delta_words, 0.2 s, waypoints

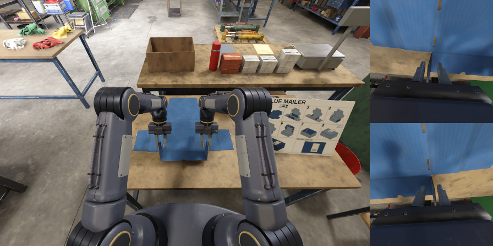R 110 676 416, 1 87 -50, 100 0 1, 28. L -124 676 414, 0 87 -49, 100 0 1, 28. Base. Head 0 50. Camera 737, 0 77 64, 100 0 0

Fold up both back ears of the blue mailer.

R right 1 up 18 away 11 tipaway 7 open 16 L left 1 up 18 away 12 tipaway 7 open 17 B500500500
